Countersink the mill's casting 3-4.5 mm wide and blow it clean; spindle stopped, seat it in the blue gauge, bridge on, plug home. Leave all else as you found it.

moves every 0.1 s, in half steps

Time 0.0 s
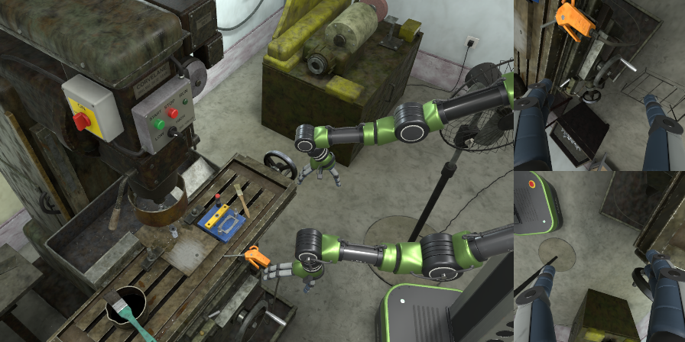C549 R560829517500600500401500512126t500425646i512574647m488574647e624743508 L525820408453588506587548489126t500575645i512426647m488426647e623758396

R506496498 L504498499
E508510
E528534
E552562
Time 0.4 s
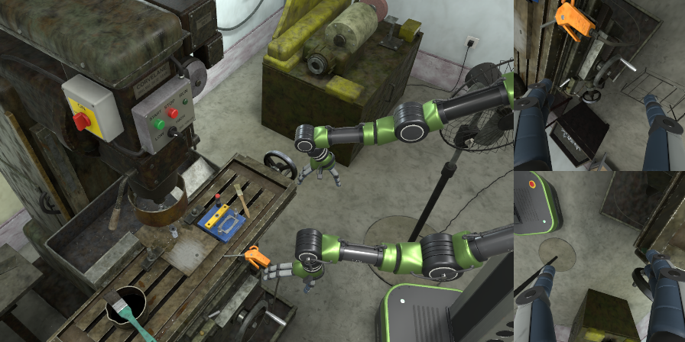C549 R560829516500600500401500512126t500425646i512574647m488574647e623743508 L525820408453588506587548489126t500575645i512426647m488426647e623758396

E566579
E562574
E541549
hold
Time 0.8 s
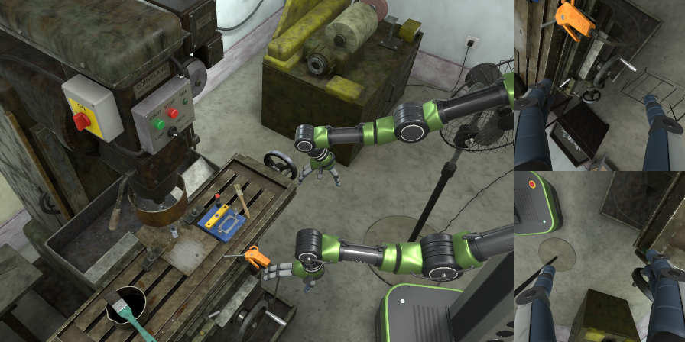C549 R560829516500600500401500512126t500425646i512574647m488574647e623743508 L525820408453588506587548489126t500575645i512426647m488426647e623758396

hold
hold
L502498500
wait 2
R486484494502510508500t500505500i500495500m500495500 L506494492508498502500
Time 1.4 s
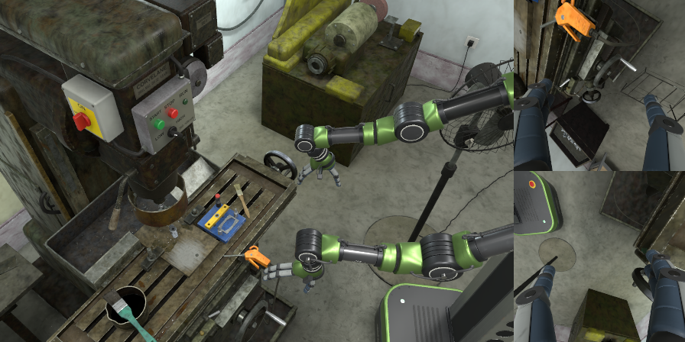C549 R560829516500600500401500512126t500425646i512574647m488574647e623743508 L525820408453588506587548489126t500575645i512426647m488426647e623758396

R462470487504524518500t500512500i500488500m500488500 L510488482516494504500
R433444476503540530500 L517482468528492507500
R415422468501552536500t500511499i500490499m500490499 L521478461538490511500
R409398464495556540500t500511499i500490499m500490499 L525474455544488513500
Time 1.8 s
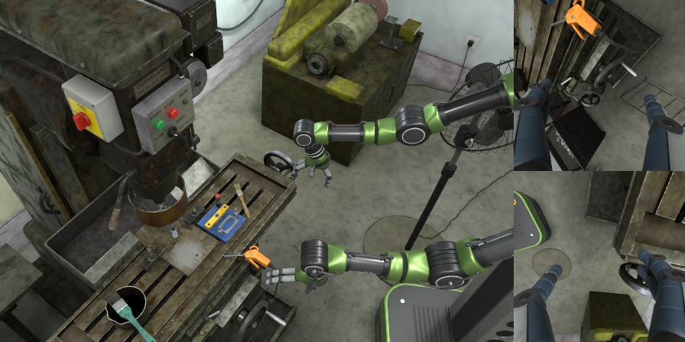C549 R549821513486599504406485532107t500437646i512561647m488561647e625745507 L527818404449585516586551500126t500575645i512426647m488426647e627762391

R417386460491556542500t500511500i500489500m500489500 L529472451544488515500
R433376460485552540500t500512500i500488500m500488500 L533468451543488519500
R447368463481548539500t500513500i500487500m500487500 L535466451541488521500
R463362465479542537500t500512500i500488500m500488500 L539464453541486523500
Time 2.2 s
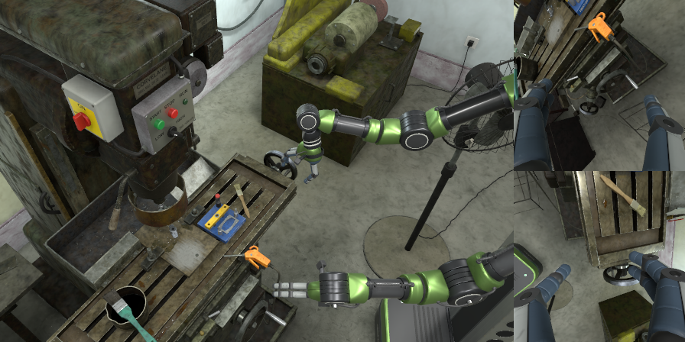C549 R536803507466594505425470559084t500449645i512550647m488550647e629750505 L531813397441574531580557519126t500575645i512426647m488426647e638769383

R475360465477536535500t500503500i500498500m500498500 L541462453539486523500
R489358464477530533500t500514499i500489500m500489500 L545460453539484525500
R499356464475526531500t500501500i500499500m500499500 L545458451537482525500
R509356464475522531500t500514498i500489499m500489499 L549458451535482525500
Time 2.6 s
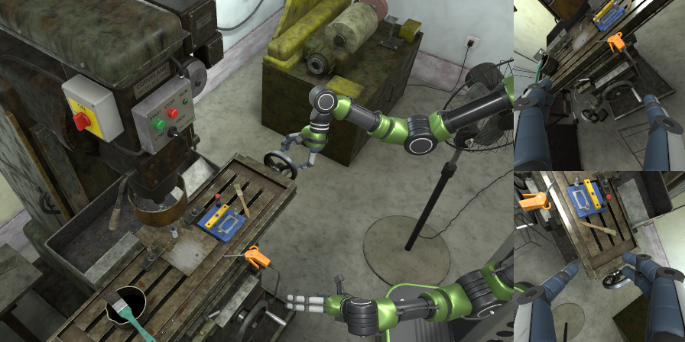C549 R531778501448585503447465577062t500461645i512540647m488540647e632754504 L538806388428556541569560540126t500575645i512426647m488426647e651775379

R515354466473520531500t500498500i500499500m500499500 L549456451535480527500
R523356469473518529500 L551454453533480527500
R529356471473516529500t500495501 L553452453533478527500
R535358471473512529500 L553452453533478527500
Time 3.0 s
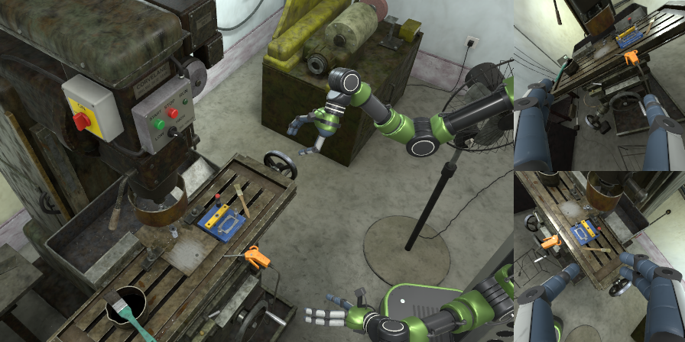C549 R533749494431572497466471589058t500462645i512537647m488537647e634756504 L547797378414532541552558563126t500575645i512426647m488426647e665779379

R537358469473510529500i500501500m500501500 L555452453533476527500
R541360471473508527500 L557450454531476527500
R545360471473506527500 L557452456531474525500
R547362471473504527500 L549458463525478523500
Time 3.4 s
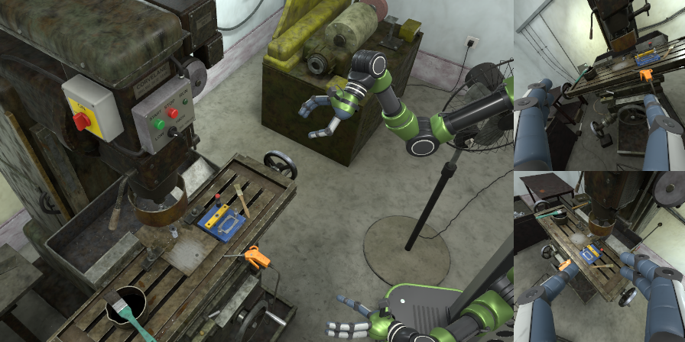C549 R540723488419558491475480595060t500461645i512538647m488538647e633755504 L556788369406511532532550580126t500575645i512426647m488426647e677782383

R549362471473504527500 L539468473520484517500
R549362471471502527500 L522480485512490510500
R549366473471502525500
R541386477475500521500
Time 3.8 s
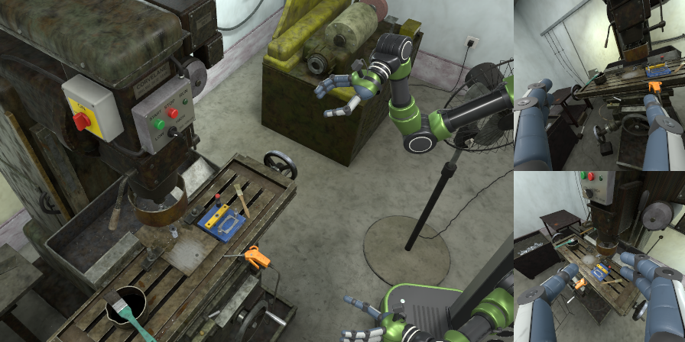C549 R548698482411542484480493598060t500461645i512538647m488538647e630752505 L561783365403501524522544587126t500575645i512426647m488426647e682782386

R532412483482500516500 L502498500
R520448489490498510500
hold
hold
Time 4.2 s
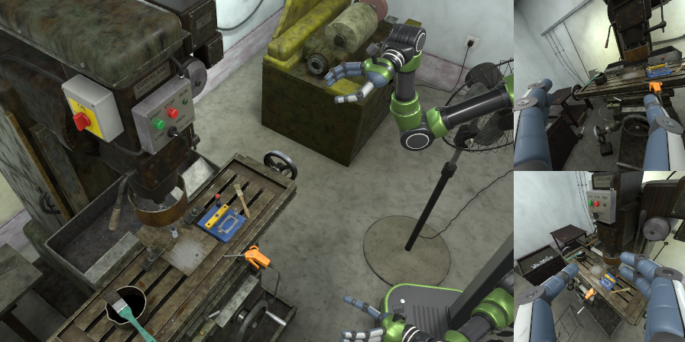C549 R551687480408535481480500598060t500461645i512538647m488538647e628749505 L561783365403501524522544587126t500575645i512426647m488426647e682782386

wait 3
R504498502
R506498502 L504498502
hold
hold
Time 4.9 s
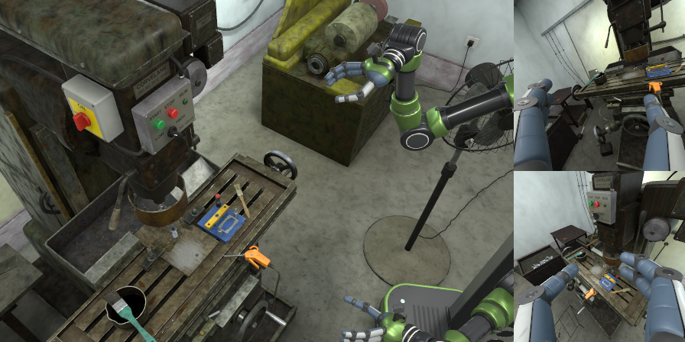C549 R552687480408534481479500598060t500461645i512538647m488538647e628749505 L561783365403501524522544587126t500575645i512426647m488426647e682782386

R504498502
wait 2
B502500499
B506502498
B513504495
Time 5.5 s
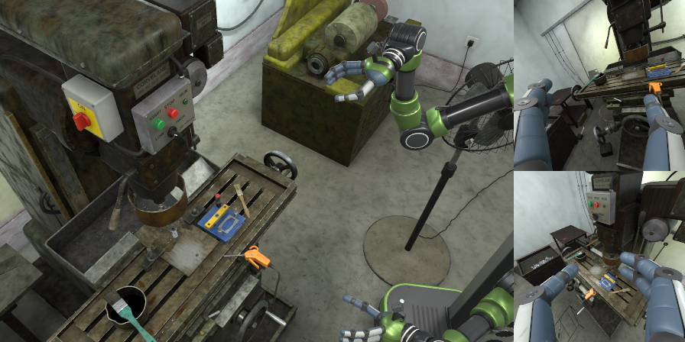C549 R552686480408534481480500598060t500461645i512538647m488538647e627749505 L561783366403501525522544587126t500575645i512426647m488426647e681782386

B521505492
B528506489
B534508487
B540510485
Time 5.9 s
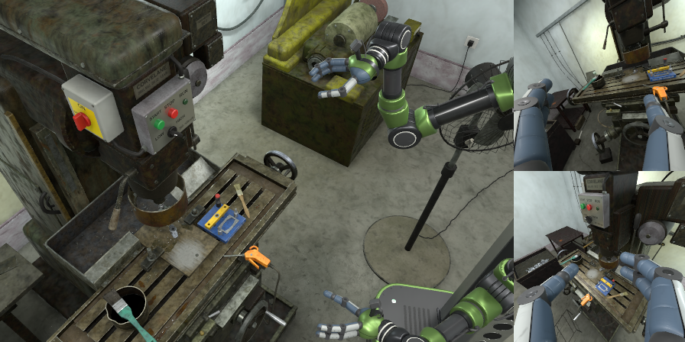C549 R539687485407534484483500599060t500461645i512538647m488538647e618749507 L544783370404501528525544586126t500575645i512426647m488426647e668782385

B545511483
B549512482
B552513480
B555513479
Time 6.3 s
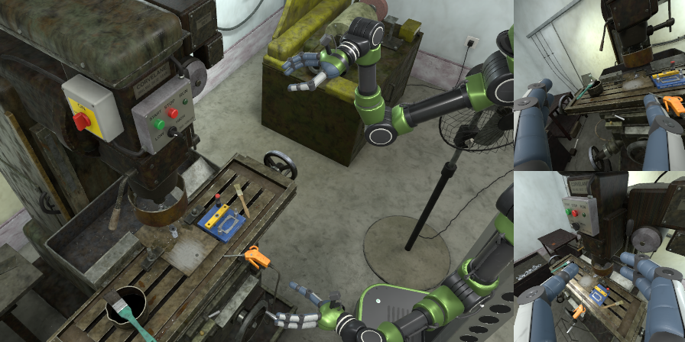C549 R523687491407534489488500599060t500461645i512538647m488538647e600749509 L522783376405501533530544585126t500575645i512426647m488426647e645782385

B557513478
L502498502 B558514479
B557514478
B556513479
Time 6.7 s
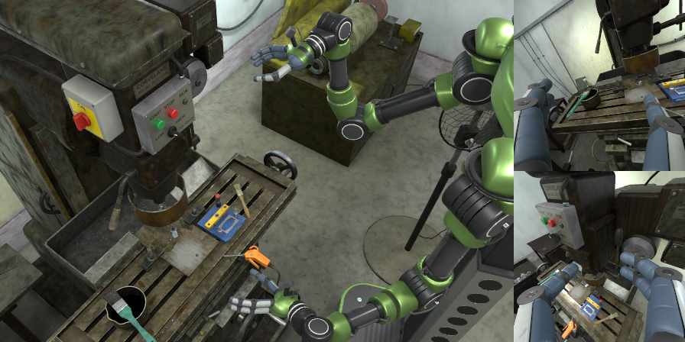C549 R498687502406534495495500600060t500461645i512538647m488538647e580749514 L490784387408501539536544582126t500575645i512426647m488426647e616782388

B554513479
B552512481
B548511482
B543510484
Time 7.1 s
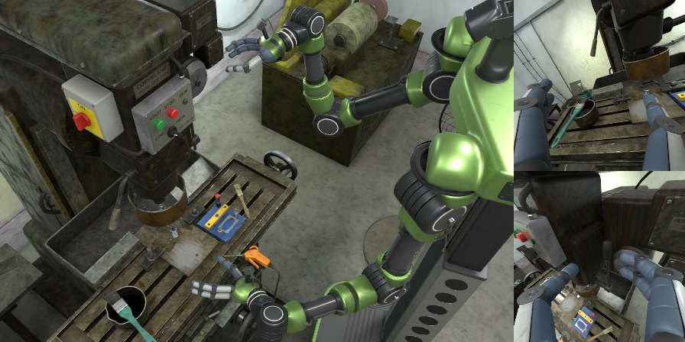C549 R480687511406534501501500600060t500461645i512538647m488538647e562749519 L465784397410501544540544580126t500575645i512426647m488426647e591782391

B537510485
B531508487
B525506490
B518504493
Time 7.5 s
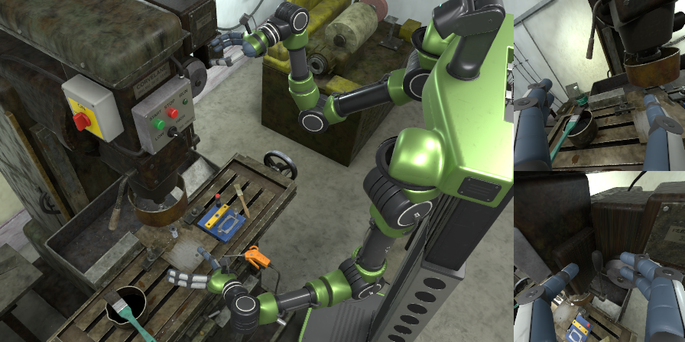C549 R471687517406534504504499600060t500461645i512538647m488538647e551749523 L452784404412501547543544579126t500575645i512426647m488426647e575782394

B511503496
hold
hold
hold
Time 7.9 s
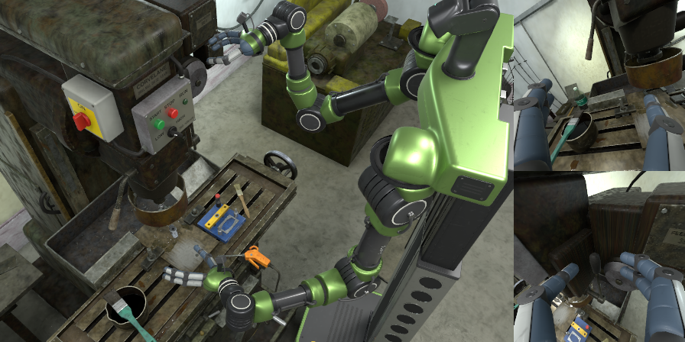C549 R469686519406534504504500600060t500461645i512538647m488538647e549749524 L450783405412501548543544579126t500575645i512426647m488426647e572782395

R504504501 L502504502
R498520502e500520500 L498520502e496518499
R497540503e500538500 L498538502e498536498
R498552500e500550500 L500550500e498550498
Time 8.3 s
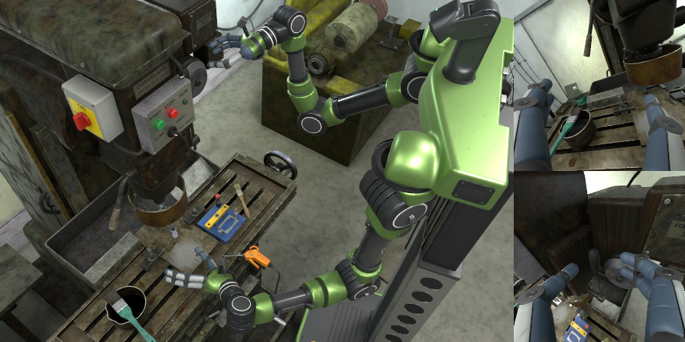C549 R469691519406534504505500600060t500461645i512538647m488538647e549752524 L450788406412501548543544578126t500575645i512426647m488426647e572785395

R502548500e498550500 L502548500e498552500
R506536499e496540501 L504536499e498544498
hold
hold
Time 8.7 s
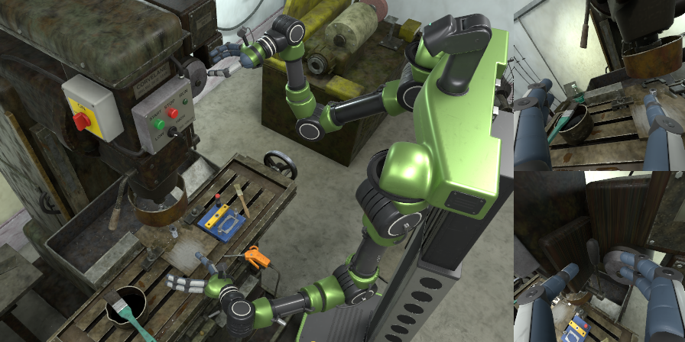C549 R469697519406534504504500600060t500461645i512538647m488538647e549759524 L449794405412501548543544579126t500575645i512426647m488426647e572793395

hold
hold
hold
hold
R496502499t500505500i500495500m500495500 L496512519500498500500
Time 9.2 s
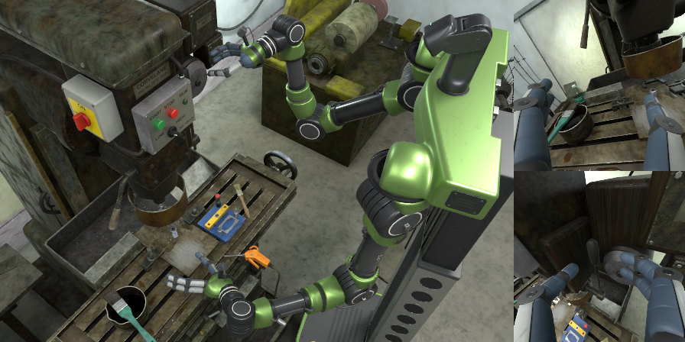C549 R469697519406534504504500600060t500461645i512538647m488538647e549759524 L449794405412501548543544579126t500575645i512426647m488426647e572793395

R489504496t500508499i500494499m500494499 L487524540498496502500
R478506493t500503500i500497500m500497500 L475544571497494505500
R470508493t500508498i500494499m500494499 L466556592497492505500
R463510492t500499501i500500501m500500501 L461566606497490505500
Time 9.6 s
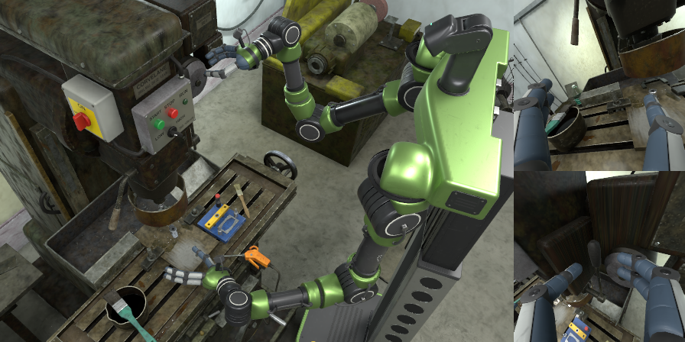C549 R466698518406534504504500600050t500466645i512533646m488533646e548759523 L446799414411500546540546579126t500575645i512426647m488426647e573793395

R461510492 L459568606497490505500
R461510491498498500500t500497501 L460566595
R463508490 L463562580498496502500
R469508491 L470550556
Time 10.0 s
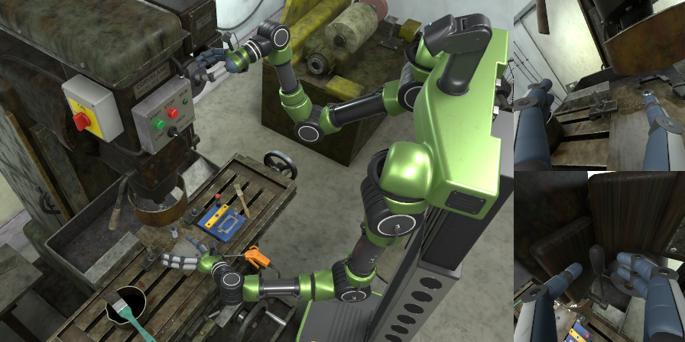C549 R458700516406534503504500600050t500466646i512533647m488533647e547758521 L438812433409498541535548581126t500575645i512426647m488426647e569793396

R478506493 L480536539
R489502496 L490518521
R498500498 L498508509
hold
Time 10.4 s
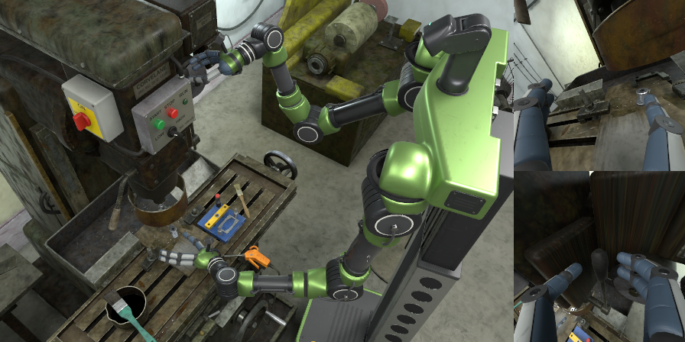C549 R454701516406534503504500600050t500466646i512533647m488533647e546758520 L435817438409498540534548581126t500575645i512426647m488426647e565792397

hold
hold
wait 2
L500498500
hold
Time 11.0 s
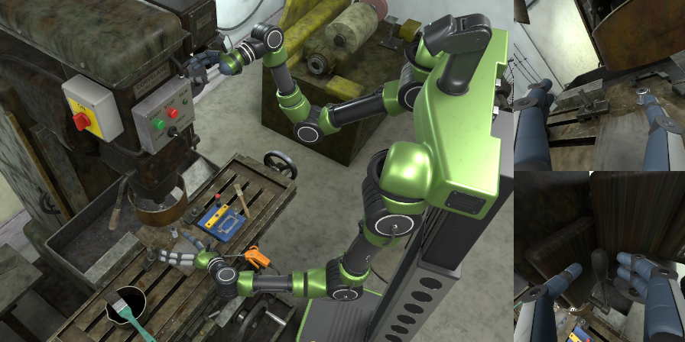C549 R454701516406534503504500600050t500466646i512533647m488533647e546758520 L435817438409498540535548581126t500575645i512426647m488426647e565792397

hold
hold
L496500509495500497500
L490504519490500492500
L482512529486500491500
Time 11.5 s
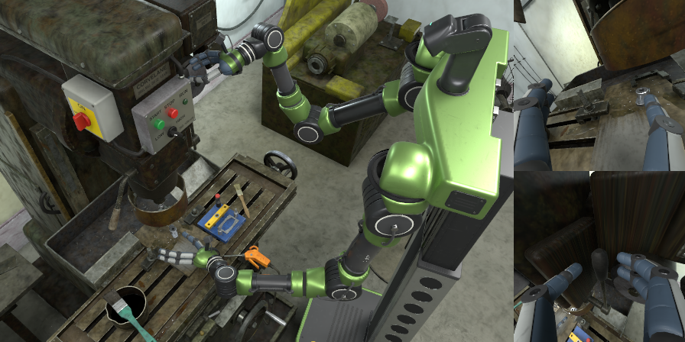C549 R454701515406534503504500600050t500466646i512533647m488533647e546758520 L434818440409500541535550579126t500575645i512426647m488426647e563792397

L478520530485500489500
L481522523488500492500
L487518513492500494500
hold
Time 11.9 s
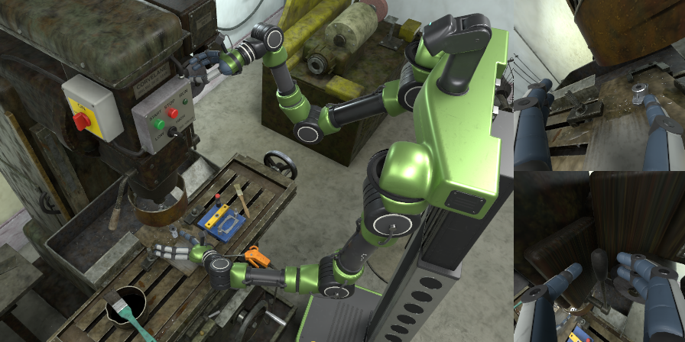C549 R454701516406534503504500600050t500466646i512533647m488533647e546758520 L430822444409508540538554575126t500575645i512426647m488426647e559791398

L498502502
L495500495
L487498489
L480498484
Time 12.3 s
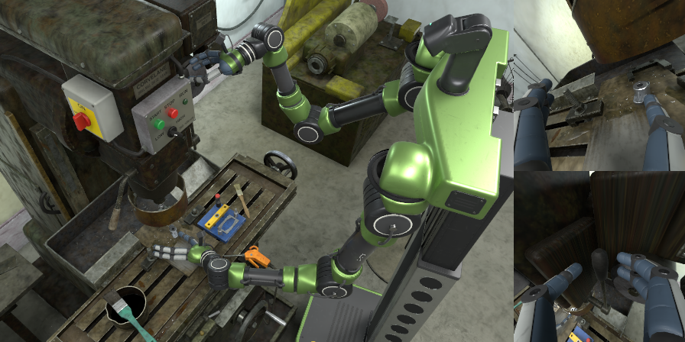C549 R454701515406534503504500600050t500466646i512533647m488533647e546758520 L429822443409509540538554575126t500575645i512426647m488426647e557791398

L478498485
L476498485
L478498486
L481498490
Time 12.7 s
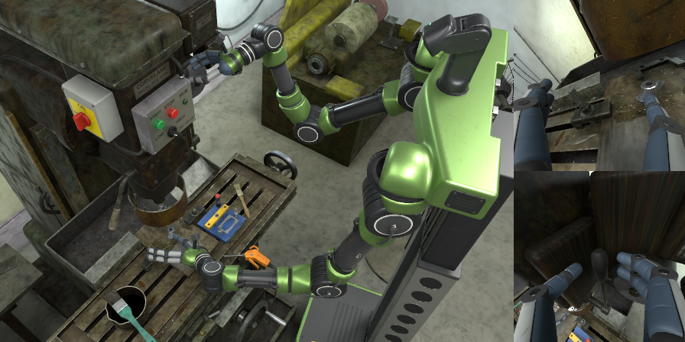C549 R454701516406534503504500600050t500466646i512533647m488533647e546758520 L425822441409509540538554575126t500575645i512426647m488426647e553790398

L487498495
L491498498
L498496498500498502500
L499478496505498505500
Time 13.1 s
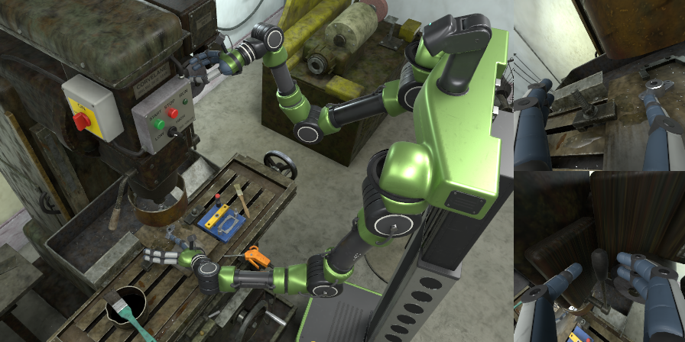C549 R454701515406534503504500600050t500466646i512533647m488533647e546758520 L422822440409509540539554575126t500575645i512426647m488426647e551789398

L499464494512500509500
L492464492515500511500
L486478491515500511500
L487490495
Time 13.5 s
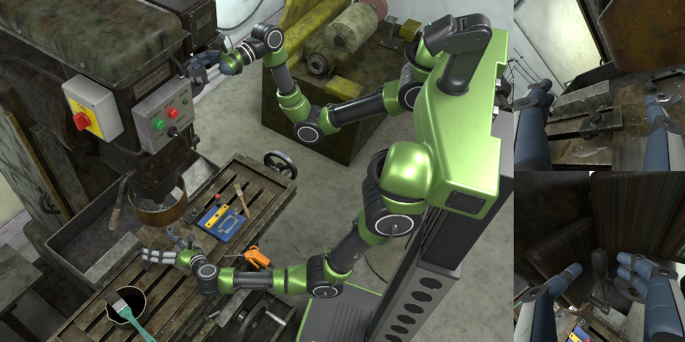C549 R454701516406534503504500600050t500466646i512533647m488533647e546758520 L421817439408502540536550579126t500575645i512426647m488426647e550789398

hold
hold
hold
hold
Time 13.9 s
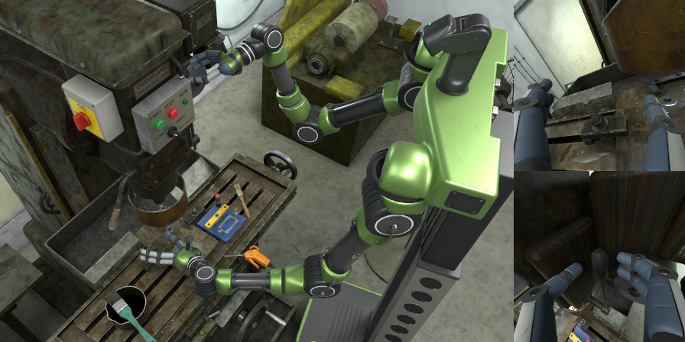C549 R454701516406534503504500600050t500466646i512533647m488533647e546758520 L419817439408499540534549580126t500575645i512426647m488426647e549789398

hold
hold
L502498502
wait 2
R502500500 L507498511
R500500500 L509500522
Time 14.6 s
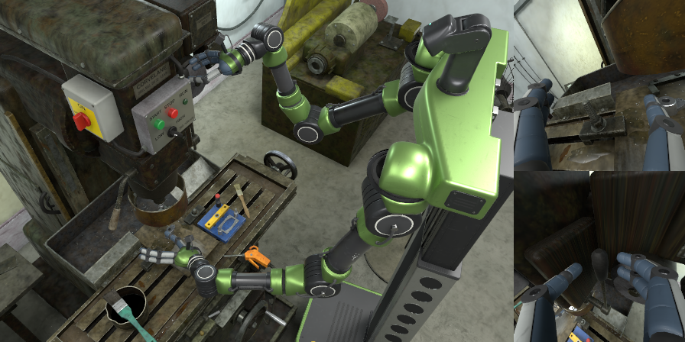C549 R454701515406534503504500600050t500466646i512533647m488533647e546758520 L419817440408499540534549580126t500575645i512426647m488426647e549789398

R496502499 L512506532
R492502502 L512512532
R490502500 L509516522
R490504500 L505512513
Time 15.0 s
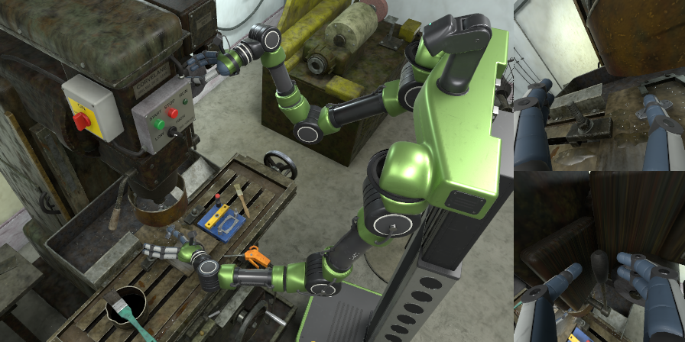C549 R452702516406534503504500600050t500466646i512533647m488533647e546758520 L421819445408499540534549580126t500574646i512426647m488426647e550789399

R490504500 L505506511
R490504500 L508504517
R490504500 L513504530t500503499
R490504500 L513504540
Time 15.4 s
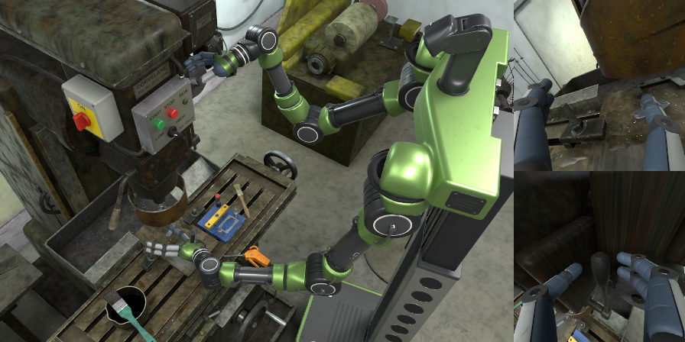C549 R450703515406534503504500600050t500466646i512533647m488533647e546758519 L422819448408498540534548581126t500572647i512426647m488426647e550789400

R490502502 L507502548t500505498
R490502502 L496502546
R490502502 L484502539t500506497
R488504501 L476502530t500506497
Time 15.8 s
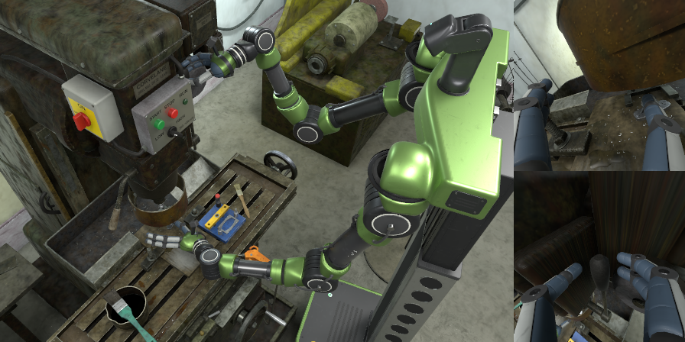C549 R448704516406534503504500600050t500466646i512533647m488533647e546757519 L421819455408498540534548581126t500573646i512426647m488426647e548789402

R488504501 L476504522t500506497
R488504501 L481504517t500506497
R490504500 L489504517498500500500
R490504500 L494504518
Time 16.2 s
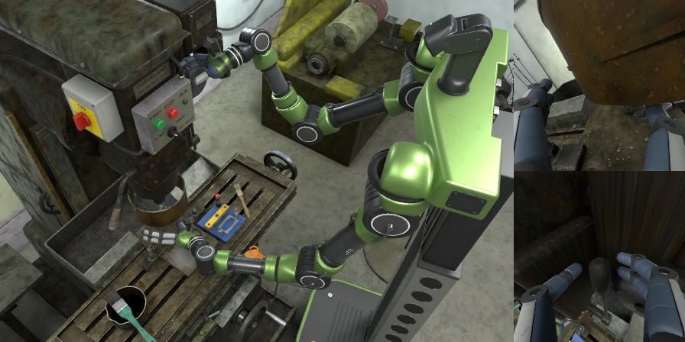C549 R446704516406534503504500600050t500466646i512533647m488533647e545757519 L417819458408498540535548581126t500575645i512426647m488426647e543787403

R492502500 L493504516t500505498
R494500501 L489504515
R498500500 L487504513t500506498
L484504512
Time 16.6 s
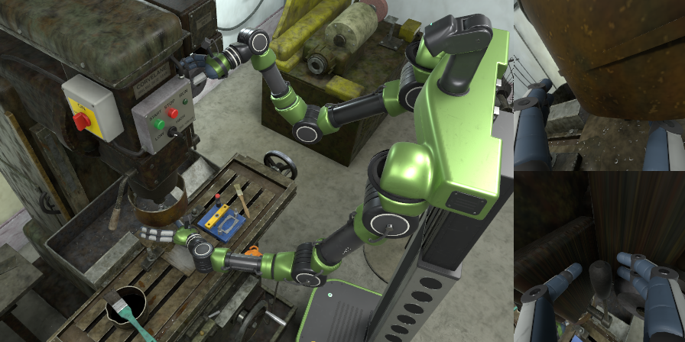C549 R444705516406534503504500600050t500466646i512533647m488533647e545757519 L415819461409498540535548581126t500574646i512426647m488426647e541786405

L486504509
L485504507t500506497
L489504507
hold
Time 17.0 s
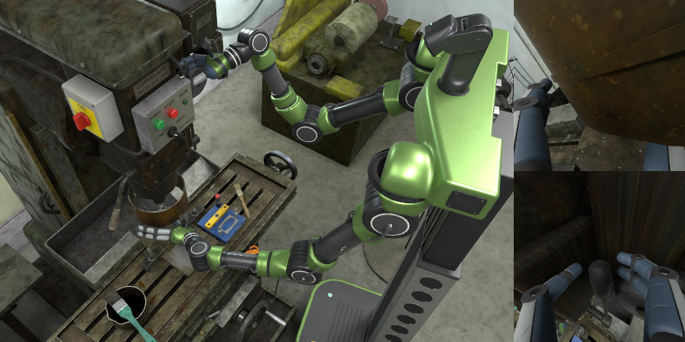C549 R444705516406534503504500600050t500466646i512533647m488533647e545757518 L413819462409498541535547581126t500576645i512426647m488426647e537784406

L500492502
L502482500
L516482488499498504500
L536486469503500505500t500499500
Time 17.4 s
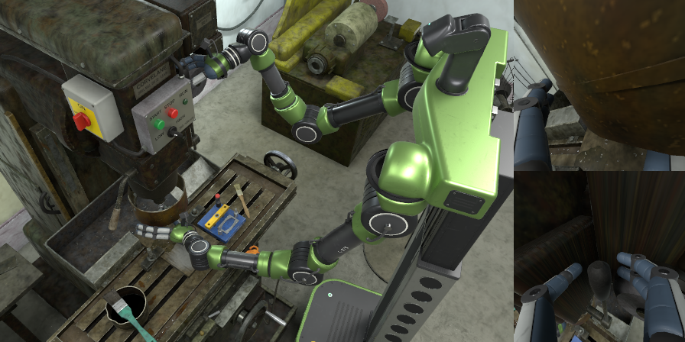C549 R443705516406534503504500600050t500466646i512533647m488533647e545757519 L413817462409498540535548580126t500580643i512426647m488426647e539785405

L565498444505500505500t500496502
L581500424508500506500
R506496499502500500500 L590506411508500506500t500497502
R504498499 L586508410508500506500
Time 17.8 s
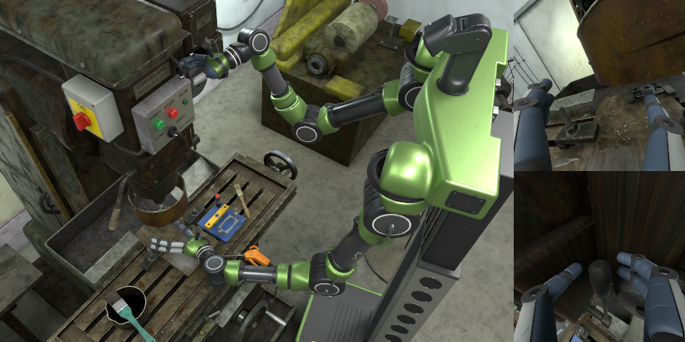C549 R444705516406534503503500600050t500466646i512533647m488533647e545757518 L427818448409494540533546583126t500576645i512426647m488426647e553790400

L573508424505500505500
L554506442
L531502466503500503500
hold
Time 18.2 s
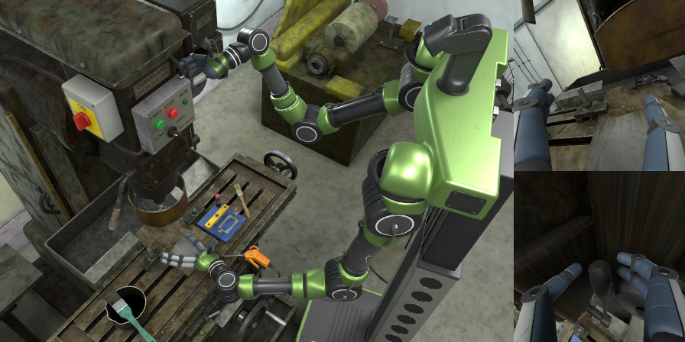C549 R444705516406535503504500600050t500466646i512533647m488533647e545756518 L435819438409491540533545583126t500575646i512426647m488426647e564792397

hold
hold
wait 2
Rt500505500i500494500m500494500 L512476489
L523452476
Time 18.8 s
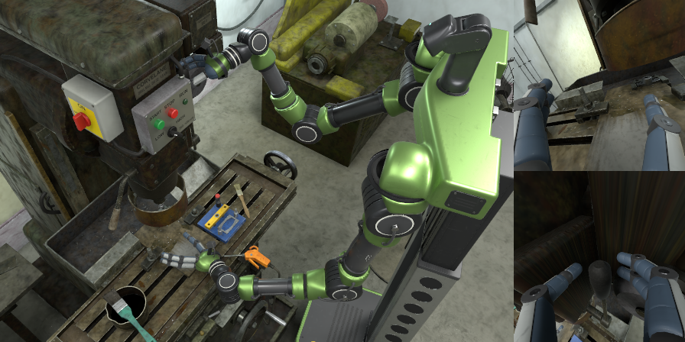C549 R444705516406535503504500600049t500466646i512533647m488533647e545756518 L436818437409490540532544584126t500575646i512426647m488426647e565792397

Rt500505500 L540416460502500502500
Rt500505500i500494500m500494500 L548388452507500503500
Rt500505500i500494500m500494500 L547366452511500502500
Rt500505500i500494500m500494500 L536356461514502499500
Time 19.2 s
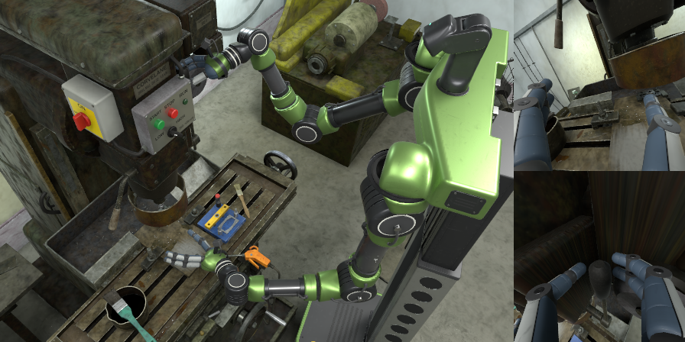C549 R444705516406535503504500600035t500473646i512525647m488525647e545756518 L443801430409489540532542585126t500575646i512426647m488426647e575793396

R500500500t500505500i500494500m500494500 L522350472518504496500
R496502501t500505500i500494500m500494500 L512348483519506496500
R494502501t500505500i500494500m500494500 L506346488521508495500
R496500501t500505500i500494500m500494500 L504346491523508493500
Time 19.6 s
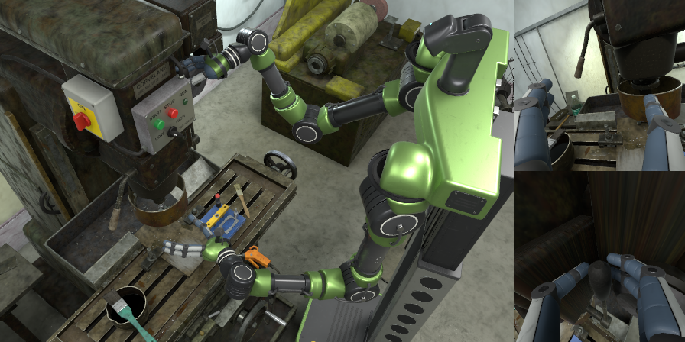C549 R443705516406535503504500600023t500479646i512519647m488519647e545756518 L446774426410488541536531588126t500575646i512426647m488426647e574793396

R496500501t500505500i500494500m500494500 L506346490523508493500
R498500498t500505500i500494500m500494500 L508344490523508493500
R498500498t500505500i500494500m500494500 L508344490523508493500
R498500500t500505500i500494500m500494500 L506344490523506493500
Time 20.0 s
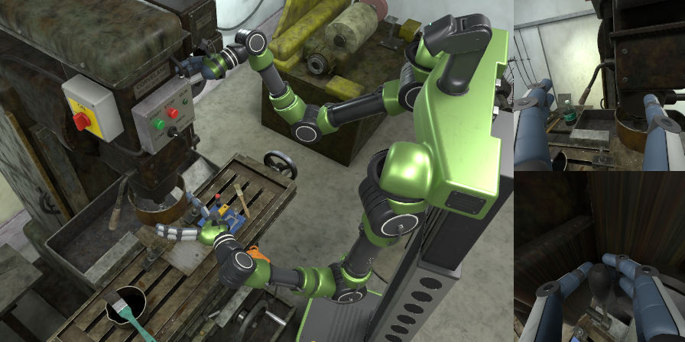C549 R442706516406535503504500600011t500484646i512512647m488512647e544756518 L446747424411487544542516589126t500575646i512426647m488426647e564792394

Rt500505500i500494500m500494500 L504346491523506493500
Rt500505500i500494499m500494499 L504346491523506493500
Rt500505500i500495499m500495499 L501346494523508493500
Rt500505500 L498346498521508491500
